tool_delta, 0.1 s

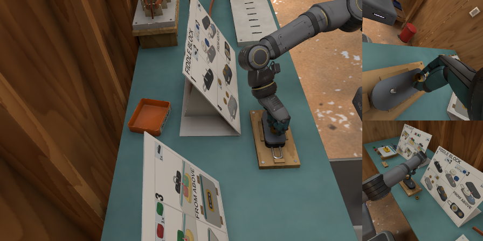R 189 657 505, -2 100 -1, 49 0 -87, 12, tips 14 22 105, 12 55 105, 6 38 52. Base. Camera 724, -9 76 65, 99 12 0

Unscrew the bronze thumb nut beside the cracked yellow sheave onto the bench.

R501500502499502423488t500514497i502488496m500500500
